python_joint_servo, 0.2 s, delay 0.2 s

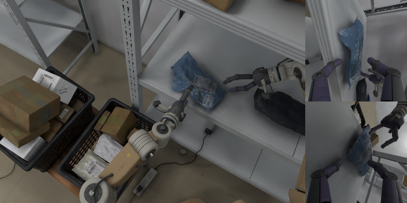R joints 116 50 -105 48 -69 59 37, 543 -355 607, 33 76 -56, 18 53 83, 61, tips 0 -41 147, 0 36 146. L joints 91 -3 -78 70 -29 -22 -90, 566 -184 608, 57 -75 -33, 20 -27 94, 64, tips 0 37 146, 0 -44 146. Torso joints 363. Camera 183 137 1536, 39 -18 -90, -37 -93 2
right.servo_j([2.032, 0.864, -1.826, 0.839, -1.210, 1.033, 0.637])
right.gripper.move(0.061)
right.move_thumb(0.000, -0.041, 0.147)
right.move_index(0.000, 0.036, 0.146)
left.servo_j([1.594, -0.049, -1.356, 1.228, -0.504, -0.380, -1.568])
left.gripper.move(0.064)
left.move_thumb(0.000, 0.037, 0.146)
left.move_index(0.000, -0.044, 0.146)
torso.move(0.363)

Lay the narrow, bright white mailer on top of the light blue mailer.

right.servo_j([2.249, 0.747, -2.204, 0.696, -1.156, 1.337, 0.676])
right.gripper.move(0.056)
right.move_thumb(0.000, -0.037, 0.146)
right.move_index(0.000, 0.036, 0.147)
left.servo_j([1.655, 0.052, -1.278, 1.415, -0.648, -0.430, -1.448])
left.gripper.move(0.058)
left.move_thumb(0.000, 0.037, 0.145)
left.move_index(0.000, -0.037, 0.146)
